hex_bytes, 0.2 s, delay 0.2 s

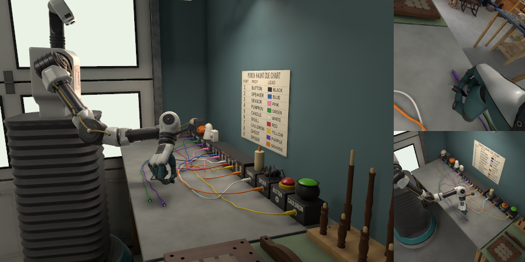R -99 372 972, 22 97 -8, -50 5 -86, 1, tips 17 35 106, 19 57 108, 7 45 62, -10 43 56, -22 42 51. Base. Camera 419, 0 19 98, 100 2 0

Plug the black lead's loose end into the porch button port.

7EE7F67E8800800800FFF80080080080080080080080080080080080080080080083E750811
